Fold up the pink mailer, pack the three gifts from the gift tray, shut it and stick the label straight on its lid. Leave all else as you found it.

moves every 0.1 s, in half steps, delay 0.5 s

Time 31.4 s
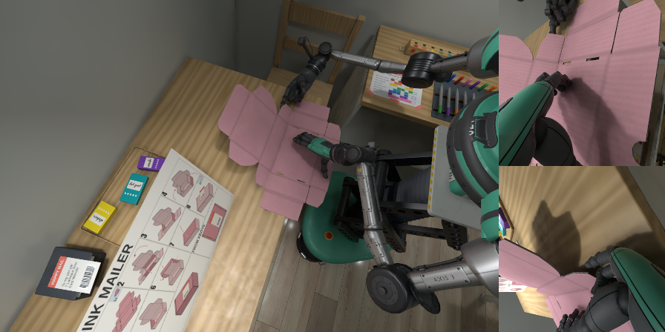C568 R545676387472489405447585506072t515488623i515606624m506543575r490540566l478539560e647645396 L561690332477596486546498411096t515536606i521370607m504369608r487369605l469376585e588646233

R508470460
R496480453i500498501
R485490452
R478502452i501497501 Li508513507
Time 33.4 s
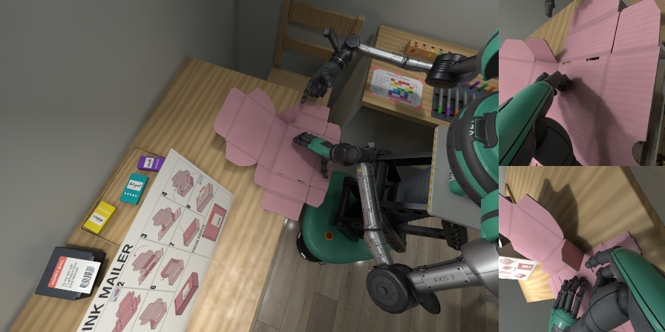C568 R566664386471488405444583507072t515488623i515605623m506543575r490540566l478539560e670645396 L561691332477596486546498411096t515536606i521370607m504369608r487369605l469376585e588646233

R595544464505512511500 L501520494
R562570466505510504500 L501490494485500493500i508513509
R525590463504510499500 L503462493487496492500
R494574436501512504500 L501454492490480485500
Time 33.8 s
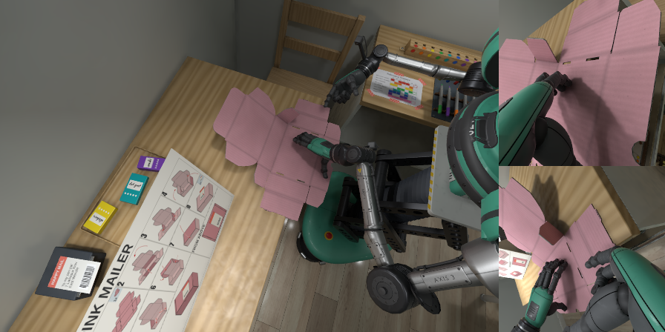C568 R589669381465491407438577516072t515488623i515605623m506543575r490540566l478539560e693643386 L561691332477596486546498411096t515536606i521370607m504369608r487369605l469376585e588646233

R474540408497514510500e497506441 L503460490494462477500i497497498
R465518392496514512500e507494465 L505476487495452472500i494490493
R463510389498512514500e508492480 L505492487496448471500i493489493
R462506392498512514500e502498486 L505510489496456473500i496493495
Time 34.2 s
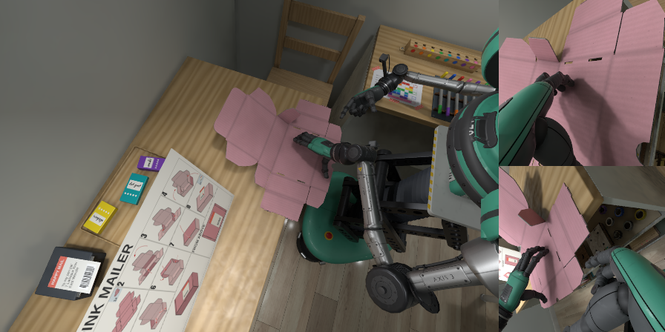C568 R606681373457493410436572525072t515488623i515605623m506543575r490540566l478539560e709638367 L561688332479596484546496412096t515536606i527377612m504369608r487369605l469376585e588646233

R464502398499510513500e497502492 L501520492496466481500
R471502415500506510500e494506502 L499528496497482490500i499499499
R479502439499504506500e492506506 L500528497
R490502468500502503500e496504505 L502522499
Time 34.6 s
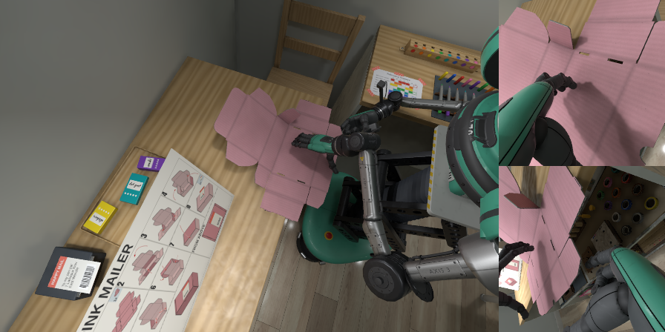C568 R600689354449488415433568530072t515488623i515605623m506543575r490540566l478539560e708639357 L563681329500597477567483428096t515536606i524375611m504369608r487369605l469376585e588648239

L500518497497500500500m500500501
R497500500
Lm500501502
hold
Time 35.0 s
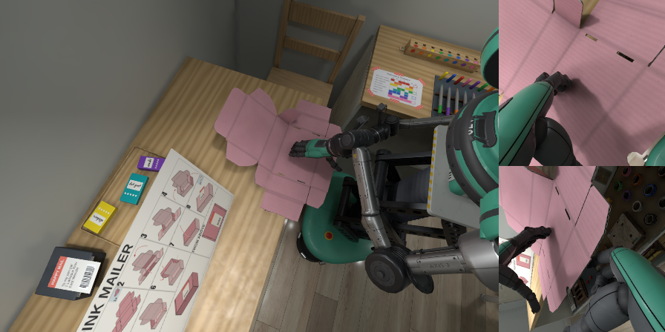C568 R593690334446483418429562534072t515488623i515605623m506543575r490540566l478539560e708640355 L563685328516596478578474444096t515536606i521371607m504370608r487369605l469376585e592650243

Lm500501503
hold
L500514497
L502520496
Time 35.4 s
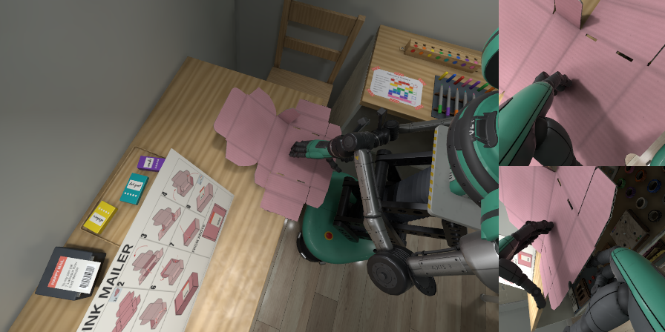C568 R592690331445482418429561534072t515488623i515605623m506543575r490540566l478539560e707640355 L564686328514597480579477444096t515536606i521370607m504369607r487369605l469376585e593650242

L507524495m501502504
L510524493
L510522493m502503505
L507520493m502505506
L505520494i501501501m503507506
Lm503509507
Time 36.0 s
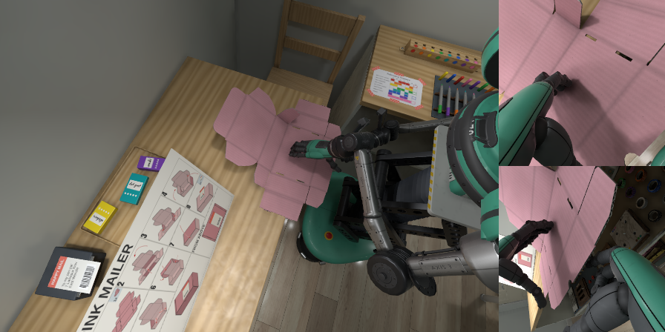C568 R592690331446482418429561534072t515488623i515605623m506543575r490540566l478539560e707640355 L563686328513597480579478443096t515536606i521370607m503368606r487369605l469376585e593650242

Lm503510507
Lm503512507
L504522495
Li500502501m503513508
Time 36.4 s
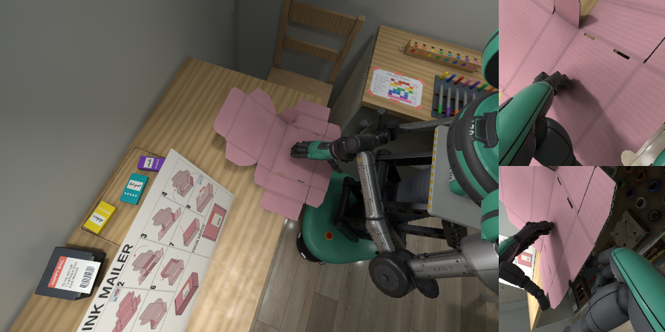C568 R592690331446482418429561534072t515488623i515605623m506543575r490540566l478539560e707640355 L565687328512597481580479443096t515536606i521370606m503365606r487369605l469376585e594651241

L504522495m503514508
Ri501501501m500500503 Lm503515508
Ri504501501m499503520 Lm504515508
Ri507500501m498525542 Lm504516509
Ri507500501m500549545 Li500501501
Rm501558529 Lm504516509
Rm502536509 Lm503516509
Ri501501500m501519500 Lm503517509
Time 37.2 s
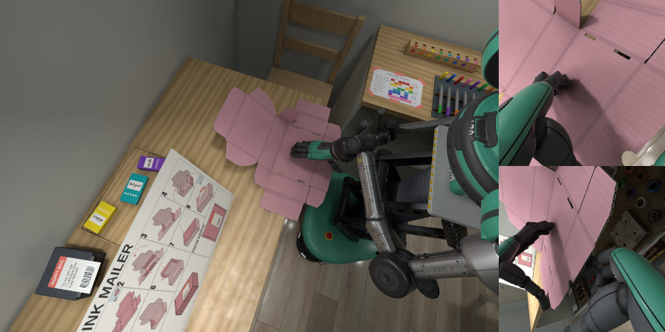C568 R592690331446482418429561534072t515488623i515606623m506543575r490540566l478539560e707640355 L564687328511598482580480443096t515536606i521370607m503366606r487369605l469376585e594651241

Li499500501
Lm503517509
R498498501 L507524493i499499500
R502482499502500499500 Lm503518509
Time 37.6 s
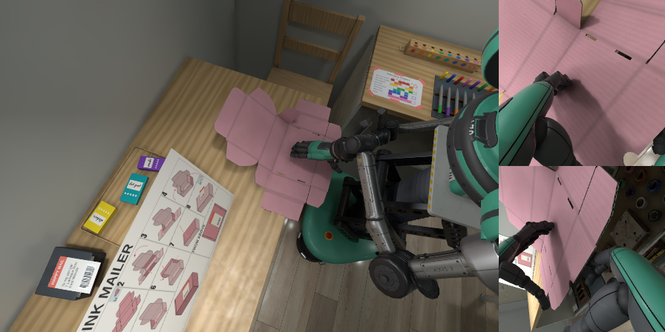C568 R592690331446482418429561534093t515488623i523605625m505587625r490540566l478539560e707640355 L564687328511598482580480443096t515536606i522371607m504367607r487369605l469376585e594651240

R505462497503500500500
R500450497507498503500
R491446501512496506500 Lm503518510
R477448506516494506500
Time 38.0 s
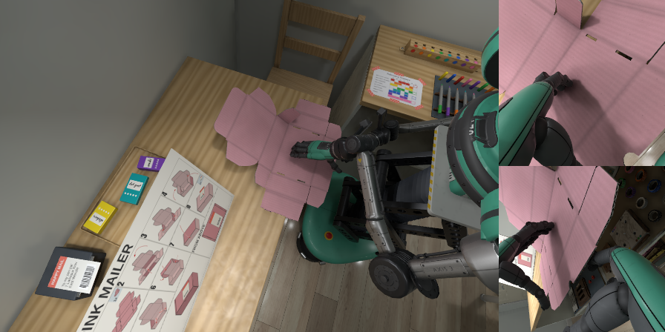C568 R592690331446482418429561534096t515488623i524606624m506606625r490540566l478539560e707640355 L564687328511598482580480443096t515536606i521371608m504368607r487369605l469376585e594651241

R465452510517494503500i503497502 L507526493i500500499m502518510
R452460512515494497500i503497501 Lm502519510
R440462516514492495500i507497502
R438468517512490489500i509497502 L510528493m505522511
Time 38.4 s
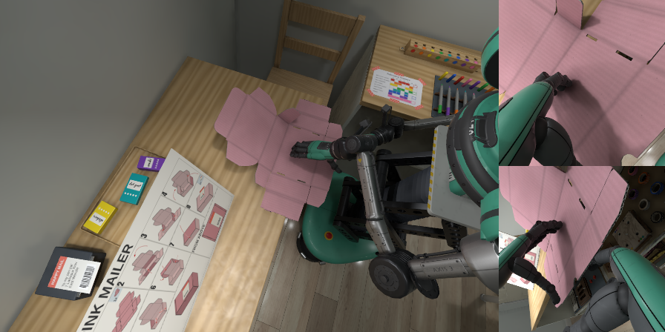C568 R593683331446484417428560535096t515488623i523608624m506606625r490540566l478539560e710638358 L564687328511598482580481443096t515536606i521370608m504368607r487369605l469376585e594651240

R441476517508490484500i510500501 L511526492m506523511
R471490508505498497500i510502500
R509500496503504518500i509505499 Lm506523510
R527508490500508524500i507505498m501502499e516474530 L511524495m505524510
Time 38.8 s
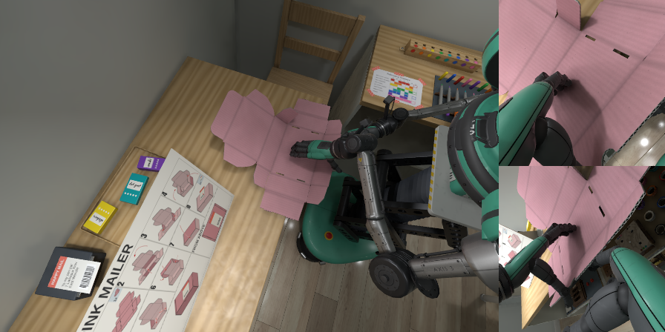C568 R588676333449494414428557538096t515488623i516607623m505606625r490540566l478539560e709637374 L564686328511598482580480444096t515537606i521370606m502366607r487369605l469376585e593651241

R518506497499508516500i506505498m500501500
Ri503506498 L511526495m505524510
Ri502506498
R496502501i501506498 Lm505524510
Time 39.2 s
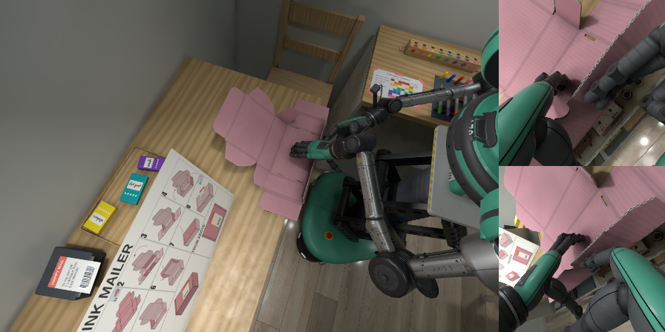C568 R579672335454502411431561538096t515488623i523601626m505604626r490540566l478539560e701640380 L564687328511598481580480444096t515536606i521370606m503367607r487369605l469376585e594651241

R497502502i500506498
Lm505524510
Ri499506497 Lt491495505
Ri498507497 Lt486484511
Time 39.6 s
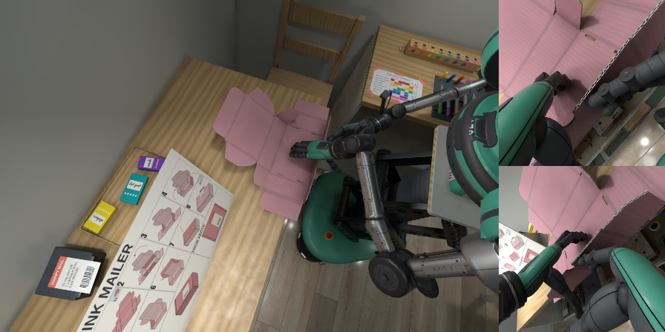C568 R584672334450497413426553541096t515488623i529603625m506607625r490540566l478539560e704636384 L563687328510598482581481444096t515536606i521370606m503368607r487369605l469376585e594651241

Ri497507497 Lt487474514
Ri497508497 Lt491477510
Ri497508497 Lt499470508
Ri498508497 Lt502474505
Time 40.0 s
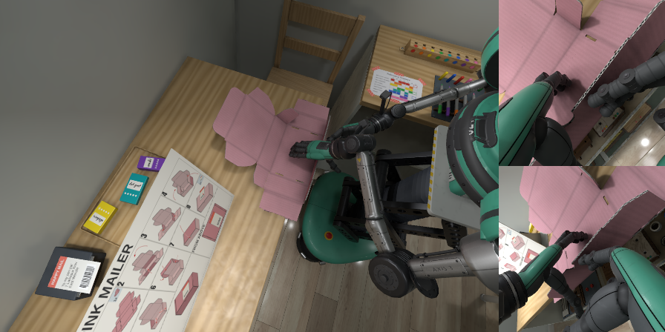C568 R583672334450497413426553541096t515488623i528604625m506607625r490540566l478539560e704637384 L563687328510598482581481444096t515536606i521370606m503369607r487369605l469376585e594651241

Lt503480503
Lt502492501
Ri499507497 Lt500499500
Lt499502500
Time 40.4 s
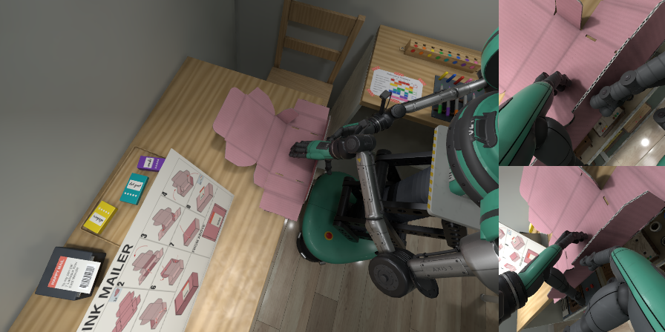C568 R583672334450497413426553541096t515488623i525605625m506607625r490540566l478539560e704637384 L563687328510598482581481444096t500511621i521370606m503369607r487369605l469376585e594651241

Ri499507497 Lt499503500
hold
Lt500501500
R503504508
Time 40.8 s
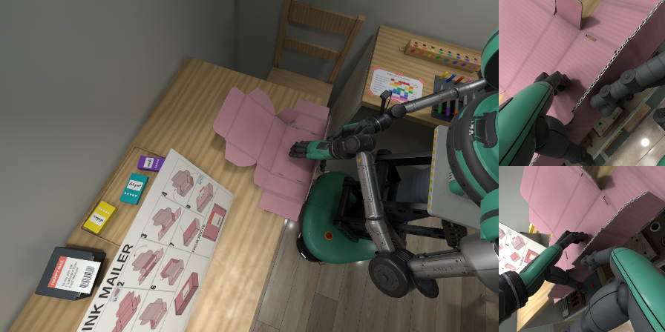C568 R583672334450497413426553541096t515488623i524605624m506607625r490540566l478539560e704637384 L563687328510598482581481444096t502489625i521370606m503369607r487369605l469376585e594651241

R515506528497500500500 Lt501499500
R525506553500498500500i500507497
R532504573507490500500 Lt500499500
R532502583519482499500i502506497
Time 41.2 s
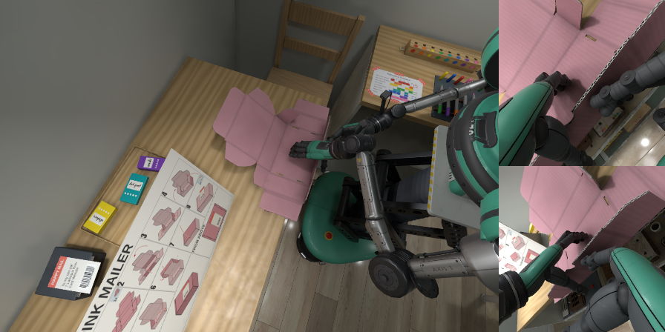C568 R583672334450497413425553541096t515488623i524605624m506607625r490540566l478539560e704637384 L563687328510598482581481444096t501491625i521370606m503369607r487369605l469376585e594651241

R528504588528476498500 Lt497506498
R517504586532472497500i502503499 Lt497505498m504522509
R502502575535470495500i502503499 L510526493
R483498559536470492500
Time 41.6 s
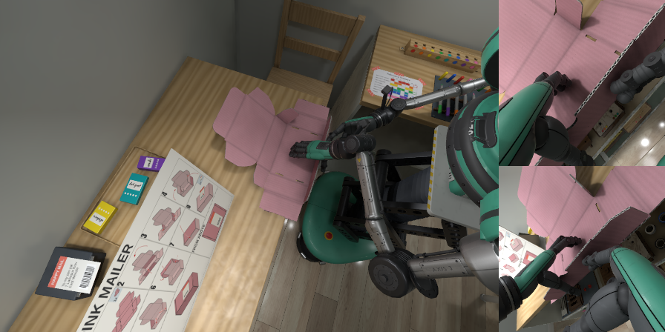C568 R588673341452497413425553540096t515488623i522608624m506607625r490540566l478539560e707634384 L563687328510598482581481444096t502491625i521370606m504369607r487369605l469376585e594651241

R461494535534470488500i502502499 Lt500502499
R446494517532468487500i502501499
R442494505532464487500 Lt500503499
R445492495535460487500i501501500 Lt500503499
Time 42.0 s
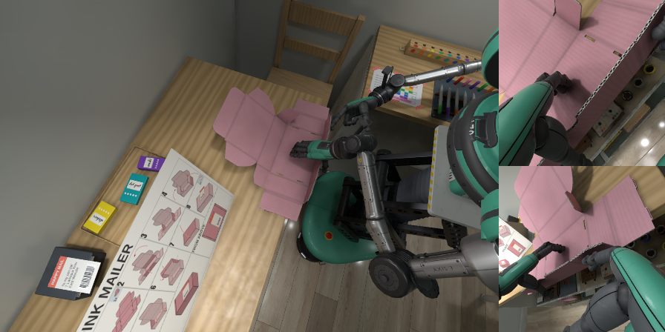C568 R594675358468516407419547536096t515488623i523608623m506607625r490540566l478539560e708626394 L564687328510598482581481444096t500495623i521370606m505375609r487369605l469376585e594651241

R453492482537460491500i500501500
R461494469538460498500
R474496460537458503500i500499500
R485496454535458507500i500499500
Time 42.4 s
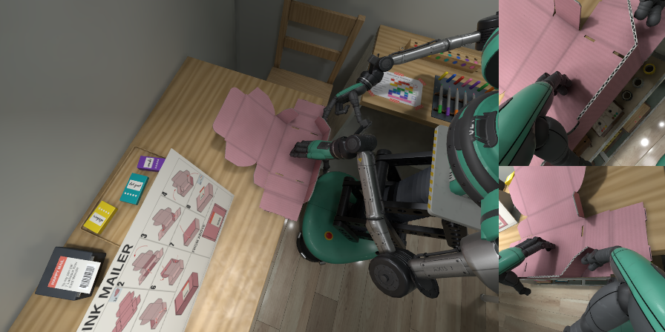C568 R586675365493540409416546527096t515488623i524607623m506607625r490540566l478539560e693619412 L564687328510598482580481444096t499497622i521370606m506378609r487369605l469376585e594651241

R498498455533460508500i500498500
R504500470523472508500i500497501
R497500507497502500500i500495502
R496500542473530492500i499494502
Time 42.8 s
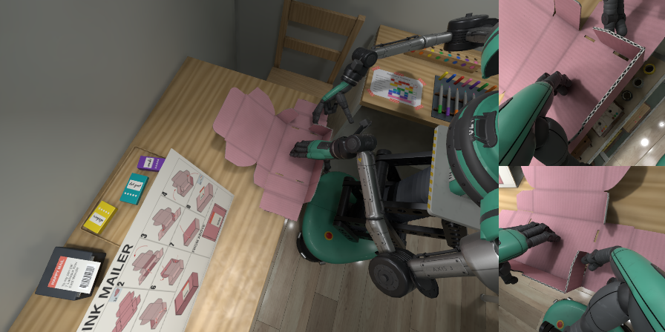C568 R579674361521562425412546514096t515488623i524608623m506607625r490540566l478539560e674625416 L564687328510598482580481444096t500500622i521370606m506379609r487369605l469376585e594651241

R509500572458544493500i499493502
R529500585456546500500i500497501
R545498588457540506500i500503500
R550496585461534508500i500505499e583430510
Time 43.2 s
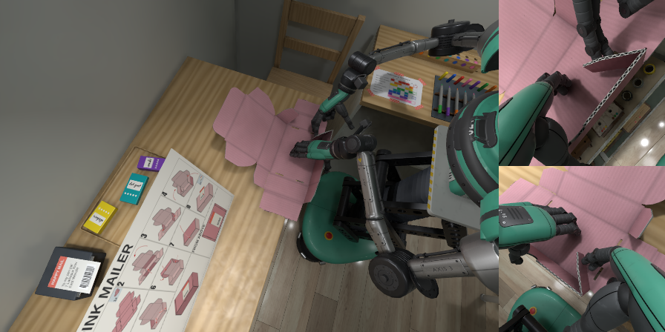C568 R579675355533576444408540501096t515488623i524607623m506607625r490540566l478539560e664629415 L564687328510598482580481444096t500500621i521370606m506379609r487369605l469376585e594651241

R549498576462540502500i500504499
R548500561459548495500
R548504550458552486500
R546506541458552479500
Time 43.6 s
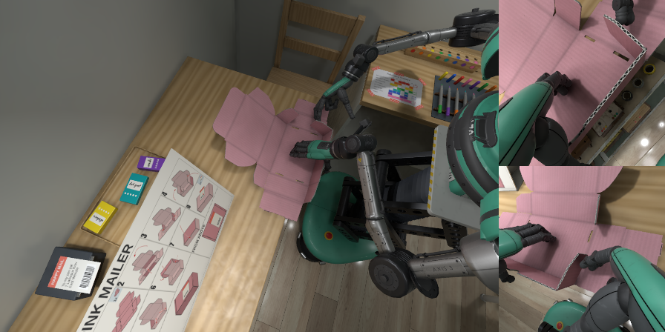C568 R582674369513556418412544516096t515488623i523600626m506607625r490540566l478539560e677622417 L564687328510598482580481444096t500501621i521370606m506379610r487369605l469376585e594651241

R539524527458550476500
R528548515459548477500
R509564496461544486500
R488568476468540496500
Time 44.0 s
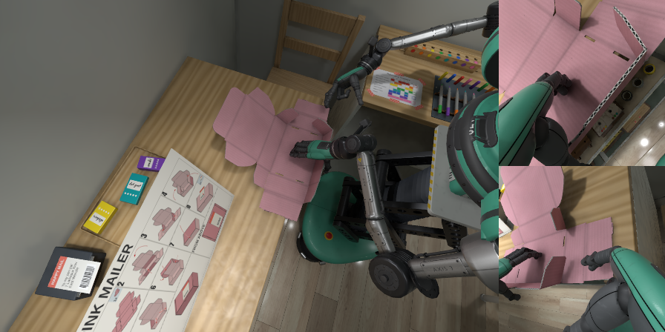C568 R592672383485531406419551530096t515488623i523606624m506607625r490540566l478539560e694611416 L564687328510598482580481444096t500501621i521370606m506379610r487369605l469376585e594651241

R475552461477534506500
R469526456486528512500e505558438
R476508470494518509500e503532459
R489500488
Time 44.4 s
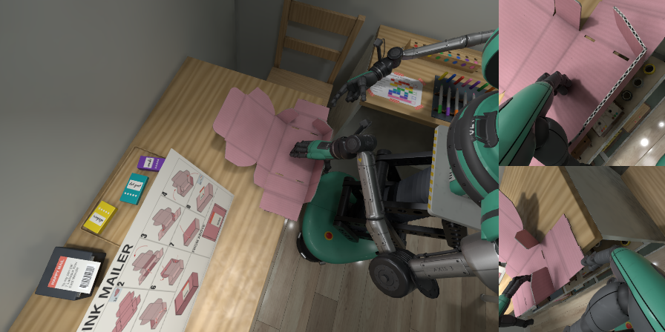C568 R598678388454508412442572538096t515488623i523606624m506607625r490540566l478539560e706613407 L564687328510598482580481444096t500501621i521370606m506378610r487369605l469376585e594651241

R497500500
R498502501
R498500501503498500500
R499492498514494512500
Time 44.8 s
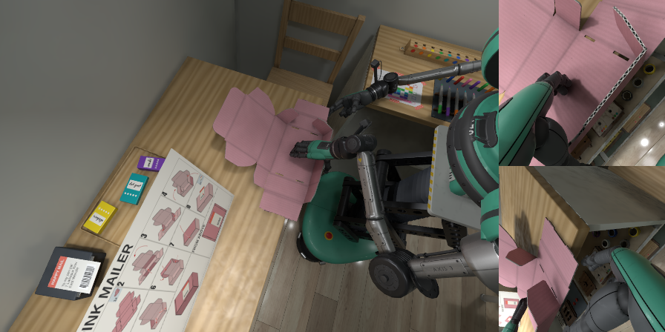C568 R593687380435492425446575539096t515488623i523606624m506607625r490540566l478539560e708627393 L564687328510598482580481444096t500501621i521370606m506378609r487369605l469376585e594651241

R501484494529490526500
R503480493540484535500
R505476497544478538500
R500474500544472538500
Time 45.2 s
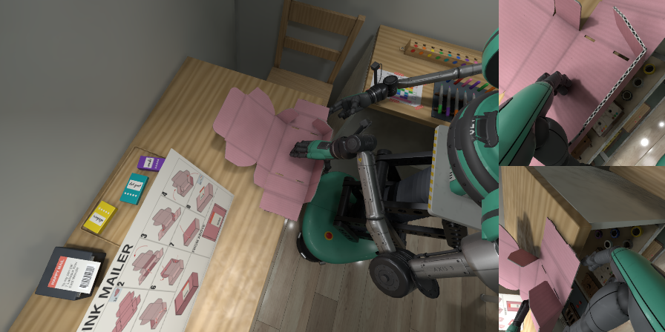C568 R592686379434492426447575540096t515488623i523606624m506607625r490540566l478539560e708628391 L564687328510598482580481444096t500501621i521370606m506378610r487369605l469376585e594650241

R494470499544470535500
R479464498542468531500i501500500e475512523
R458456496538468529500e461512542
R442460497528474522500
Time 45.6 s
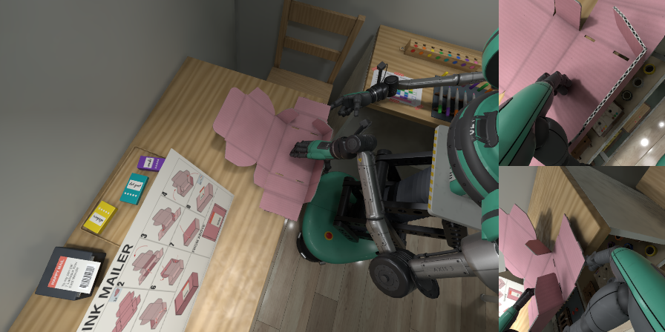C568 R593683378442497418430552548096t515488623i523606624m506607625r490540566l478539560e709632384 L564687328510598482580481444096t500501621i521370606m506378610r487369605l469376585e594650241

R432470501518482514500
R429482507509492509500i502501500
R429490514506498505500
R430494518504502502500
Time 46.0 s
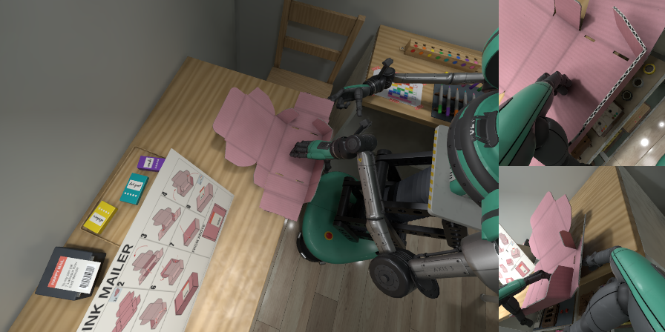C568 R591677377461513409410518541096t515488623i523605624m506607625r490540566l478539560e705636383 L564687328510598482580481444096t500501621i521370606m506378609r487369605l469376585e594650241

R429498521503504498500
R429506521501502492500
R430514523502500486500
R430518523503498480500i500501500
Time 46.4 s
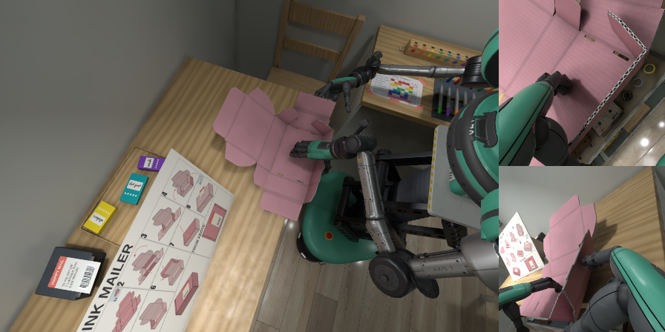C568 R578671378470520407405504532096t515488623i524605624m506607625r490540566l478539560e693640391 L564687328510598482580481444096t500501621i521370606m506378610r487369605l469376585e594651241

R432520521504496478500
R431522517504494478500i499500500
R433522513504490478500i499500500
R433516503505480477500
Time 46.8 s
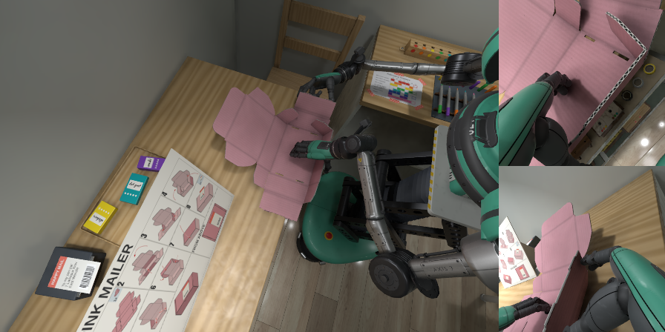C568 R563672383470523407406507532096t515488623i524606624m506607625r490540566l478539560e680643396 L564687328510598482580481444096t500501621i521370606m506378610r487369605l469376585e594651241

R435512492508470480500
R446502479504468488500t502502501
R459492470496470498500
R475486461486476508500
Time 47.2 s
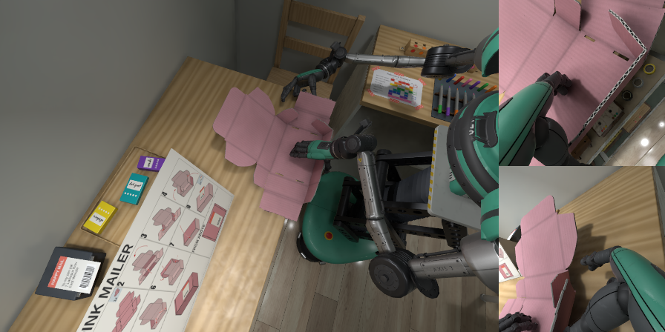C568 R549677387478529407406521528096t514487623i524606624m506607625r490540566l478539560e664642402 L564687328510598482580481444096t500501621i521370606m506378610r487369605l469376585e594651241

R486480456478484513500t503503501
R498480455474492511500
R503482459473496510500
R505490472480500507500
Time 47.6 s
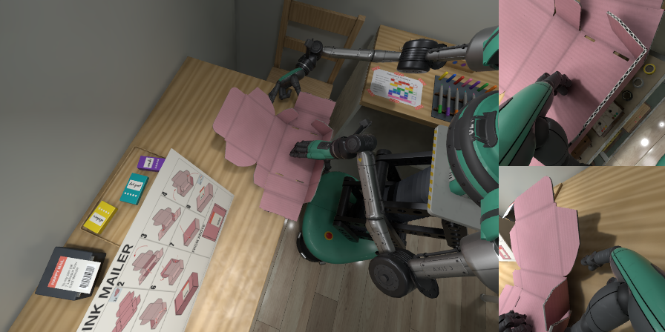C568 R539678384502532405405531509096t514487622i524606624m506607625r490540566l478539560e640637403 L564687328510598482580481444096t500501621i521370606m506379610r487369605l469376585e594651241

hold
R499500498t501499500
hold
Rt501499500
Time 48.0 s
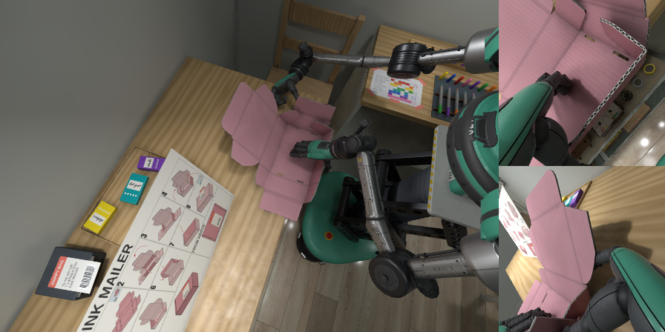C568 R537674375510516402403523494096t515489623i523606624m506607625r490540566l478539560e630637397 L564687328510598482580481444096t500501621i521370606m506379610r487369605l469376585e594651241

Rt500505501m500498500
R505500497t499511501m500493500
R513498491500502497500t499511501m500488500
R517496490t499514501m500488500e535508512
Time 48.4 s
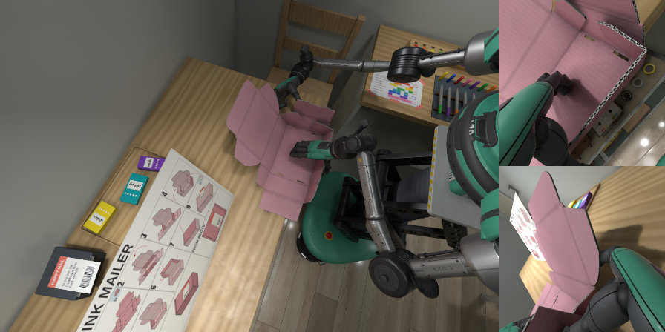C568 R537673373510510401402521493096t516489623i523606624m506607625r490540566l478539560e631639395 L564687328510598482580481444096t500501621i521370606m506379610r487369605l469376585e594651241

R517496490500502497500t499513500m500488500
R516498491501504494500t500512500m500498500
R516498491501504494500t500513500m500501500
R515498494503504493500t500513499i500493502m500494499r500500499l501500499
R515498494503504493500t502527496i499485504m500483499r500500497l501500497
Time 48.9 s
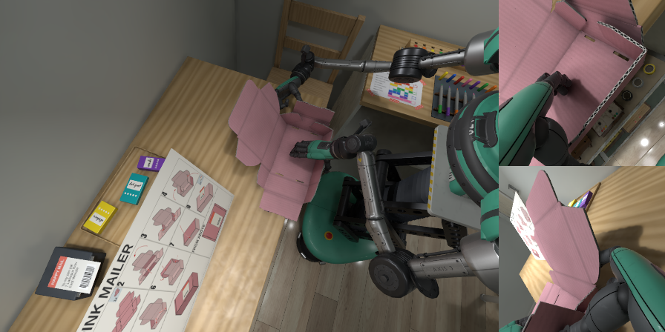C568 R539672372509511401403521493093t516495624i523606624m506600625r490540566l478539560e634640395 L564687328510598482580481444096t500501621i521370606m506379610r487369605l469376585e594651241

R514498492503506493500t503538489i499477505m500475497
R510496493504506495500t503533489i499481503m499479497r500500497l501500497
R509494496504508495500t503527488i499480498m499477494r500500497l501500498
R508494494504508495500t502516493i500485496m499480495l501500498
